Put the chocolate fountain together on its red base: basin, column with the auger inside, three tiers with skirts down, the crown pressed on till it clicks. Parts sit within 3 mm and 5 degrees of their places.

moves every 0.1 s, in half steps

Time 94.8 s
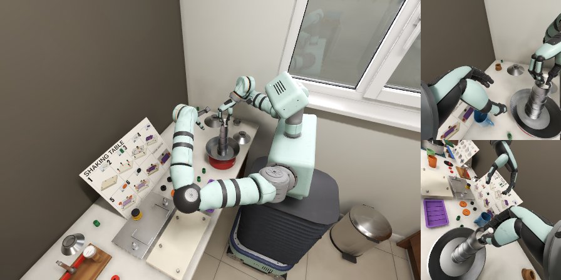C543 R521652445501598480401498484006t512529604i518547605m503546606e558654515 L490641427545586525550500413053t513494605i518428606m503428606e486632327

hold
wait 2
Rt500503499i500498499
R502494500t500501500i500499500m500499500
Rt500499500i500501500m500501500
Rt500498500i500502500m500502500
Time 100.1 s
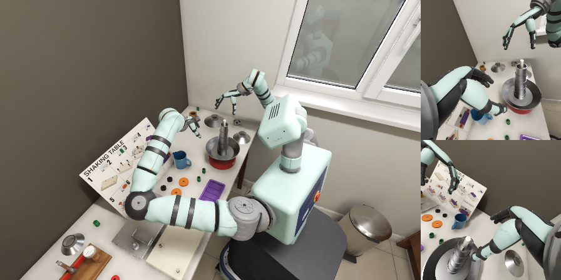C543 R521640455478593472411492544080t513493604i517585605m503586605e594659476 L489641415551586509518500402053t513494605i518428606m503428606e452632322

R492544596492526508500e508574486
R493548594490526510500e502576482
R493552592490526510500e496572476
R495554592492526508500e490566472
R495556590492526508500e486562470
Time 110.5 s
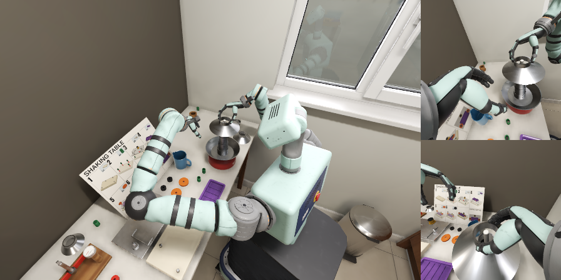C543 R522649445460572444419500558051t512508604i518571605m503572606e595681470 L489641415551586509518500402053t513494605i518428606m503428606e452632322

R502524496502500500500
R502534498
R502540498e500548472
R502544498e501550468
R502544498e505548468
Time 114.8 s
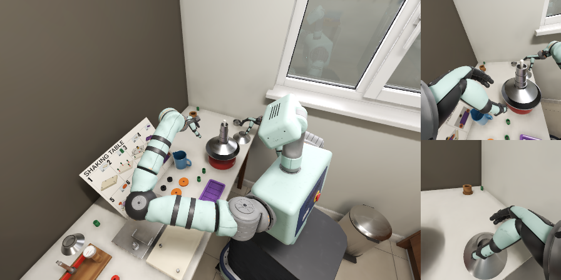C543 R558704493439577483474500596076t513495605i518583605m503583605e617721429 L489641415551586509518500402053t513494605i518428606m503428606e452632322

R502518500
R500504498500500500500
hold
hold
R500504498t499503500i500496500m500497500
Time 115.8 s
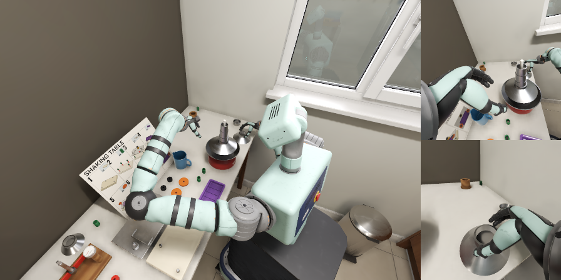C543 R558713493439578484474500597062t513501605i518575605m503576605e616723423 L489641415551586509518500402053t513494605i518428606m503428606e452632322

R500506498t500504500i500494500m500495500
Rt500504500i500494500m500495500
Rt500504500i500495500m500495500
Rt500504500i500495500m500495500
Rt500504500i500501500m500495500
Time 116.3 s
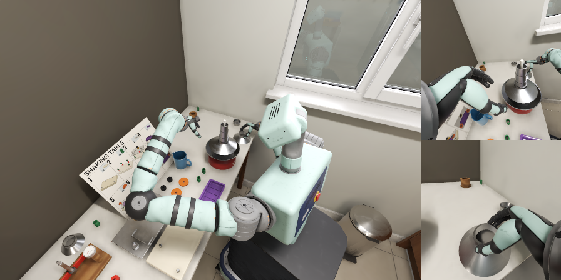C543 R558714493439578484474500597050t513506605i518568605m503569605e616723422 L489641415551586509518500402053t513494605i518428606m503428606e452632322

Rt500499500m500495500
Rt500504500i500497500m500499500
Rt501514499i500490499m500496499
Rt502524497i499484498m500494498
Rt502526496i499484497m500492498
Rt502527495i499483497m500490498
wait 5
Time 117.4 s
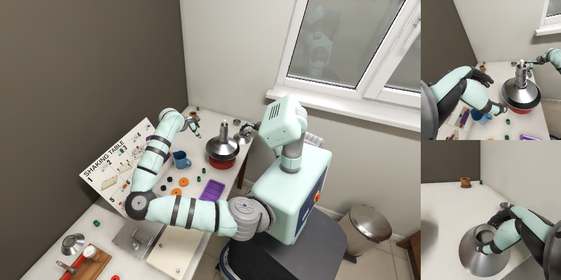C543 R558714493439578484474500597046t513508605i517566605m503567605e616723422 L489641415551586509518500402053t513494605i518428606m503428606e452632322

R502486500
R502474500
R502464498e494492520
R500458498
R500464498
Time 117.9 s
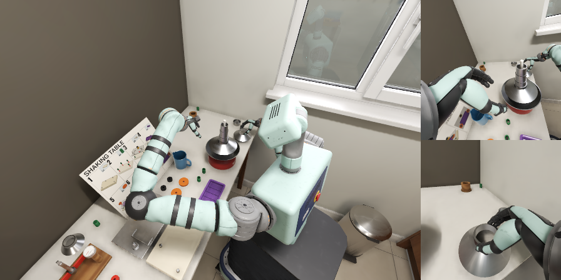C543 R558707493439578484474500597046t513508605i517566605m503567605e616721427 L489641415551586509518500402053t513494605i518428606m503428606e452632322

R500472498
R502482498
hold
hold
Rt501526496
R500494498
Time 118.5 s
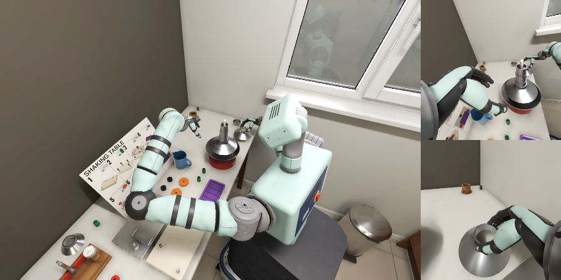C543 R558704493439578484474500597046t513508605i517566605m503567605e617720429 L489641415551586509518500402053t513494605i518428606m503428606e452632322

R496482496500498500500
R494466490500494500500
R490448484500490500500
R486428480500486500500e503472556
R482412476500482502500e505458572
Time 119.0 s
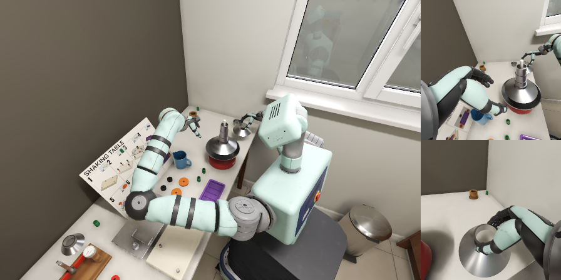C543 R555691489441578478466500594046t512508605i517566605m503567605e618716438 L489641415551586509518500402053t513494605i518428606m503428606e452632322

R478404472500480502500e511444582
R477400468502480500500e513432586
R477398466502480500500e509422582
R475398464500478502500e501416576
R473402462498478502500e493414568
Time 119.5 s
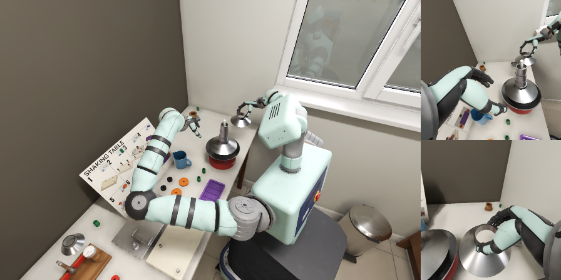C543 R548665480446578468448499586046t512508605i517566605m503567605e621696460 L489641415551586509518500402053t513494605i518428606m503428606e452632322

R471404458500480502500e483414560
R469404456500480502500e475414552
R465408453500478502500e467414543
R463412449500478502500e459418535
R459416441500480502500e450424527
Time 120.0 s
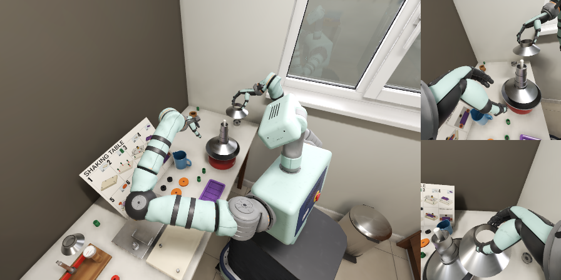C543 R538641467454578459433499574046t512508605i517566605m503567605e615672474 L489641415551586509518500402053t513494605i518428606m503428606e452632322

R453426435500480502500e442432519
R447444429500480502500e434450511
R447466427500480504500e430472503
R453490435498482504500e438496497
R461510447498486502500e448516491
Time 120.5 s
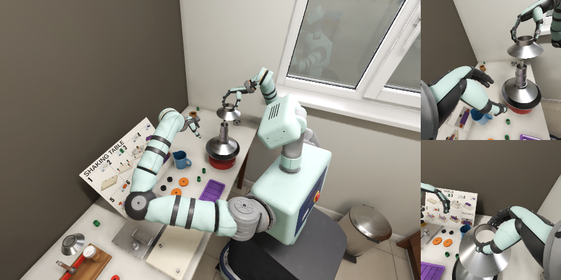C543 R524633450461578451421499561046t512508605i517566605m503567605e600659477 L489642415551586509518500402053t513494605i518428606m503428606e452632322

R473528460500490502500e462534487
R484542474500492502500e478548486
R494548486e492556486
R498550494e500556486
R500542498e504548486
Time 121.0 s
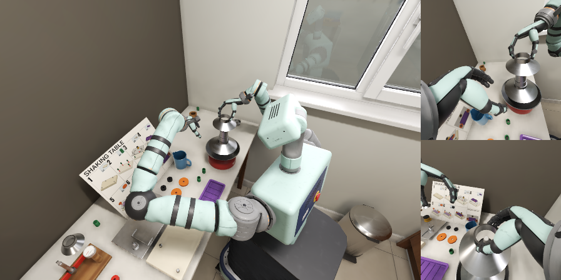C543 R521646445463578449418498558046t512508605i517566605m503567605e595671474 L489641415551586509518500402053t513494605i518428606m503428606e452632322

R502530500e504536488
R502514498e500520492
R502504498
hold
R502496498
R502496498
R502502498500500498500
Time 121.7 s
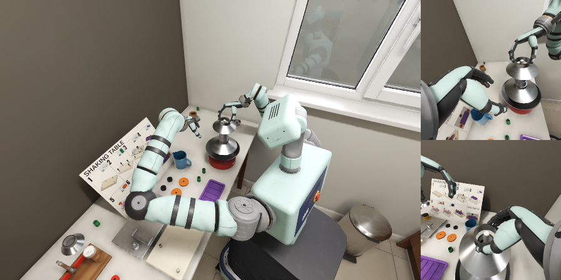C543 R521649445463578449418498558046t512508605i517566605m503567605e596676472 L489641415551586509518500402053t513494605i518428606m503428606e452632322

R502512500498500496500
R502524500
R502532498
R502532498e500542480
R502530498
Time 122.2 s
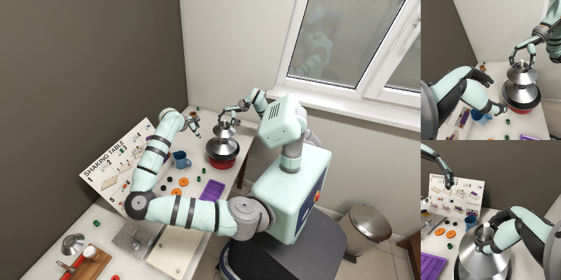C543 R521657445464578448418500558046t512508605i517566605m503567605e598682470 L489641415551586509518500402053t513494605i518428606m503428606e452632322

R502522498
R502518498
R502522498
R500526498
R500530498e500536478
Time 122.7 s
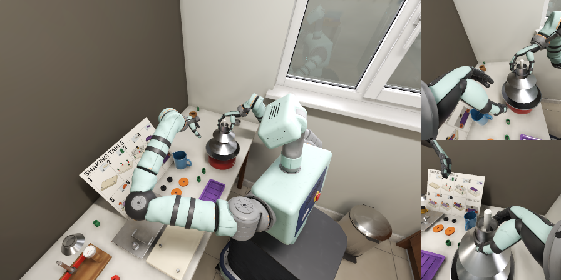C543 R521664445464578449418500558046t512508605i517566605m503567605e599689466 L489641415551586509518500402053t513494605i518428606m503428606e452632322

R502530498e500536476
R502522498e500528482
R502512500
R502504500
hold
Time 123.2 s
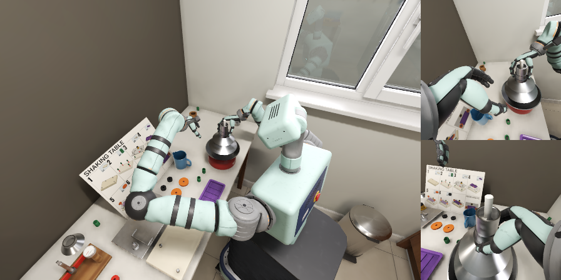C543 R521670445464578449418500558046t512508605i517566605m503567605e600695462 L489641415551586509518500402053t513494605i518428606m503428606e452632322

hold
hold
Rt500514499i500491499m500495499 L494492488500494500500t500506500i500493500m500494500
R500498498t499500500i500500501m500499500 L486484476500488500500t500508500i500491500m500491500
Rt500499500i500501500m500501500 L477476460502484500500
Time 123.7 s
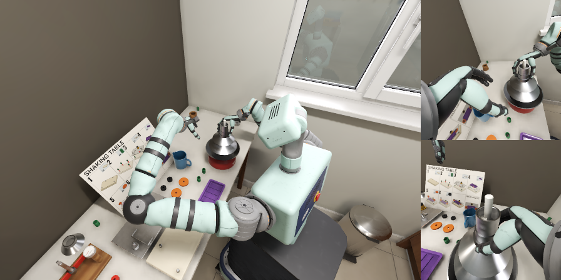C543 R521670445464578449418500558048t512506605i517567606m503567605e600695462 L487639412550586512524500403065t513499605i518421606m503422606e452631319

Rt500499500i500502500m500502500 L469472446502476500500
R502496498t500499500i500502499m500503500 L459468433502470500500
R504494500t500498500i500503500m500503500 L451464427502468500500
R510490510t500493500i500509500m500509500 L447468423500466500500
R518484522t500494500i500510500m500509500 L445472423500464500500
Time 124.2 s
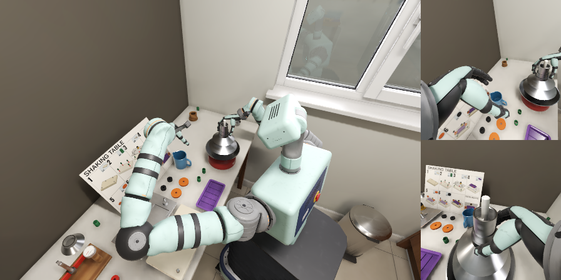C543 R522669447464578449418500558060t512501605i518573606m503574606e601695463 L473631393544585529552502415070t513502605i518420606m503419606e457626295

R527478534t500497500 L443480425502464500500
R533472543e524482514 L439486427502464500500
R535470547502506500500e524480514 L437494429500464500500
R535470549502512498500e530476516 L435500431500466500500
R535468561502522498500e532468519 L433506433502466500500
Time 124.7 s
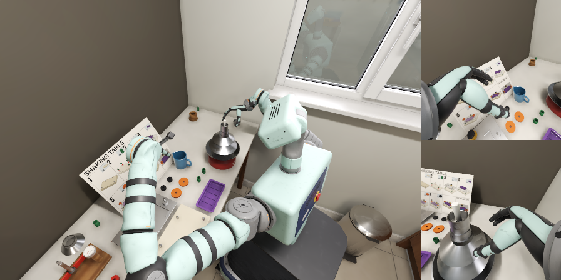C543 R531662460461578452422500563066t512500605i518579605m503578605e608689467 L454630374532584544578503437070t513502605i518420606m503419606e470622273

R529464572502530498500e528464520 L433512433502464500500
R503466576502532496500e502464520 L433518437500464500500
R475472574504532496500e474466516 L431522441500464500500
R453486555504530498500e458478509 L429528443502464502500
R445498533504526498500e452490503 L429534445502464502500
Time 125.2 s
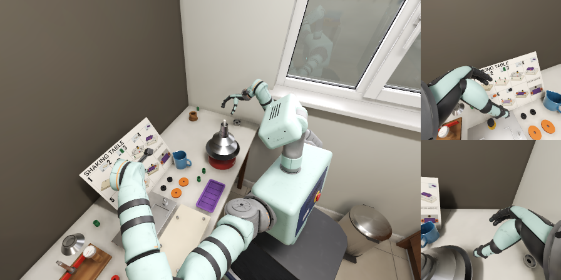C543 R526656479452581466443501582066t512500605i518579605m503579605e607680472 L434637358515583554594504467070t513502605i518420606m503419606e483618263

R456500517504520498500e458496499 L431536449502464500500
R472500508502512500500 L431538451502464500500
R486500502502506502500 L433542453500462502500
L435544457500462502500
L433548461502464500500
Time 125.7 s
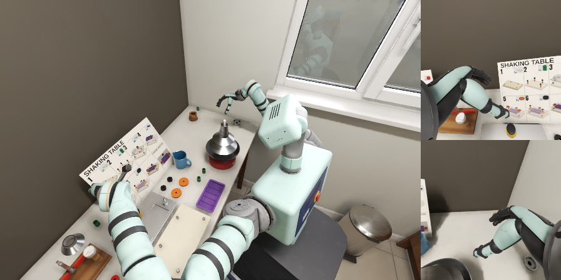C543 R520656481449581471450500587066t512500605i518579605m503579605e601679472 L413649346496582557600504501070t513502605i518420606m503419606e485616262

R502498500500500500500 L433552463502464500500
L433554467502464500500
L432556469502464500500
L434558471502462502500
R504496498 L436558475502462502500
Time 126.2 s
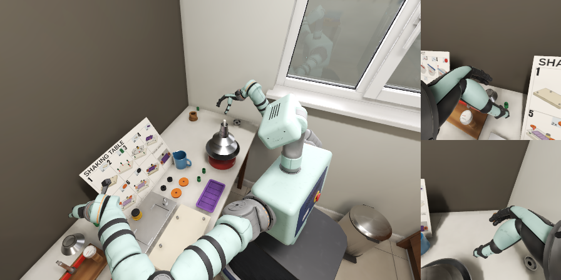C543 R520656481450581471450500587066t512500605i518579605m503579605e601679472 L393665336477581555594503535070t513502605i518420606m503419606e478620266

L434560477502462502500
L434564477502464500500
L436564481502464500500
L438566483502462502500
L438566485500462502500e451558551
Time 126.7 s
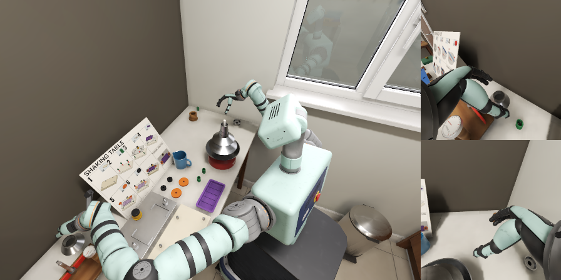C543 R520656481450581471450500587066t512500605i518579605m503579605e601679472 L374683330460580546576501565070t513502605i518420606m503419606e465632275

L438566487500462502500e451558561
L440566491502464502500
L444566493502466502500
L454562493500472502500
L468558497500478500500
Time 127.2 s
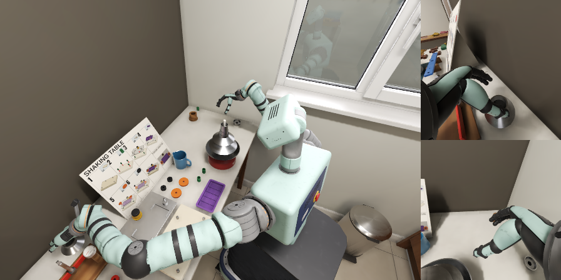C543 R520656481450581471450500587066t512500605i518579605m503579605e601679472 L358702326449579533554500584070t513502605i518420606m503419606e455648291

L486546500
L498534502500494502500
L502516502
hold
hold
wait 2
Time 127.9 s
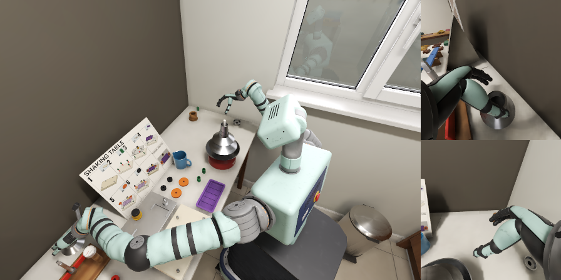C543 R520656481450581471450500587066t512500605i518579605m503579605e601679472 L356709326447579531550500587070t513502605i518420606m503419606e453654296

R502498500 L504496502
R504498502 L504496504
hold
hold
hold
L502504500t500496500i500504500m501504500
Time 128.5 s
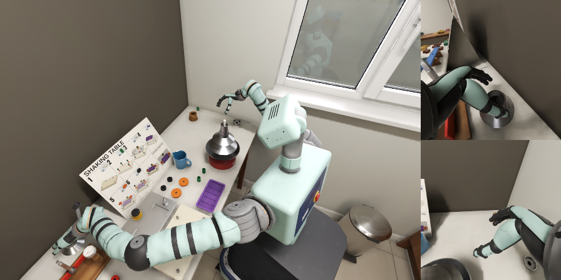C543 R520656481450581471450500587066t512500605i518579605m503579605e601679472 L356709327447579531550500587070t513502605i518420606m503419606e453654297

L504514500
L504518500m500504500
L502520498t499497500i500504500m500504500
L502518496t499497500m500504500
L504514498t500497500i500503500m500505500
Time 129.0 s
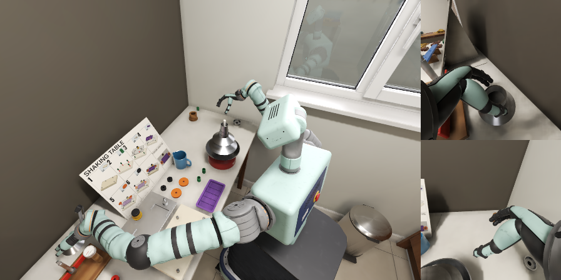C543 R520656481450581471450500587066t512500605i518579605m503579605e601679472 L356714327447579531550500587059t513497605i518425606m504425606e453657298

L504506500t500497500i500503500m500505500
Lt500497500i500504500m500505500
Lt500497500m500505500
Lt500497500i500504500m500505500
Lt500497500i500504500m500506500
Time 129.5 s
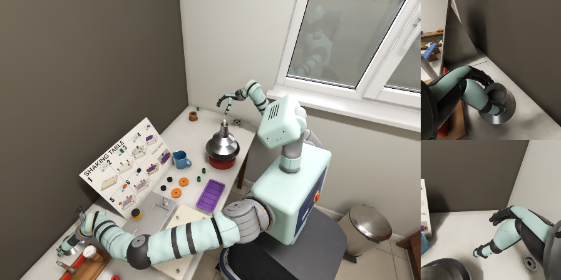C543 R520656481450581471450500587066t512500605i518579605m503579605e601679472 L356716327447579531550500587050t513493605i518430606m504432606e453658298

Lt500496500i500504500m500500499
Lt500501500i500505500
Li500505500
Lt500501500i500501500
Lt501489499i500504499m500504500
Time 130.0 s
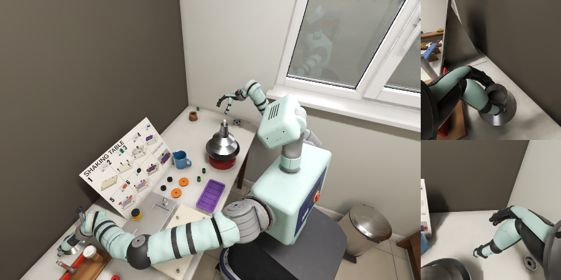C543 R520656481450581471450500587066t512500605i518579605m503579605e601679472 L356716327447579531550500587047t513493605i518435606m504432605e453658299

Lt501479497i500509498m500507499
Lt502474495i500516496m500509498
hold
Lt501475495i499518496m500511498
Lt501476495
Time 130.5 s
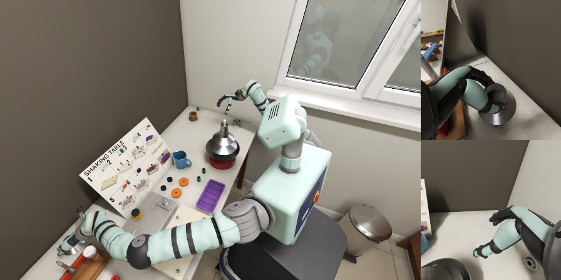C543 R520656481450581471450500587066t512500605i518579605m503579605e601679472 L356716327447579531550500587042t513489604i518436605m504434605e453658299

hold
hold
L502496500
L502486500
L504474500
L504462500
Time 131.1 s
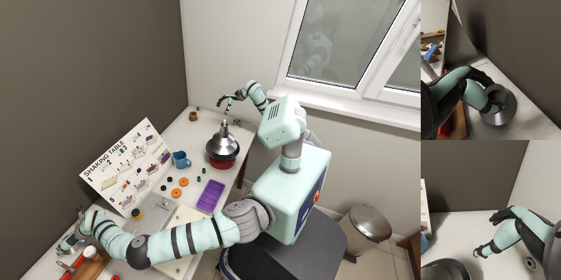C543 R520656481450581471450500587066t512500605i518579605m503579605e601679472 L356713327447579530550500587041t513489605i517437605m504435605e453657298

L504458500
L504462498
L504472500
L502482500
hold
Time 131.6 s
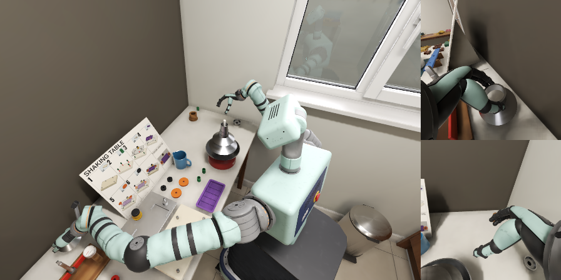C543 R520656481450581471450500587066t512500605i518579605m503579605e601679472 L356706327447579531550500587041t513489605i517437605m504435605e454653296

hold
hold
L512484502500504500500
L524472506500510500500e506472480
L538456511500514500500e513460466
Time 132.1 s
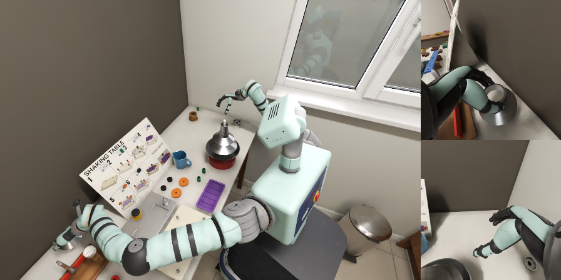C543 R520656481450581471450500587066t512500605i518579605m503579605e601679472 L359702328448579533554500584041t513489605i517437605m504435605e454650293

L550442515500518500500
L560432519498524500500
L566424521498528500500
L572422523500528500500
L574422525500528500500
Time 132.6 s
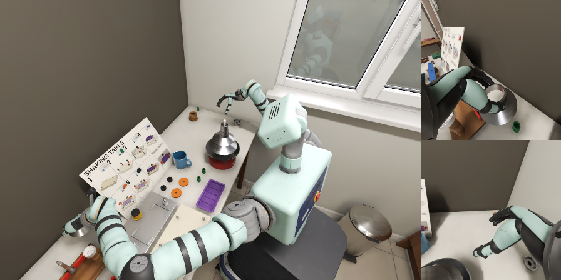C543 R520656481450581471450500587066t512500605i518579605m503579605e601679472 L377683334456579543572502569041t513489605i517437605m504435605e462636279

L574424527498530498500
L574424529498530498500
L576426531498528500500
L579430535500530500500
L581434537500530498500
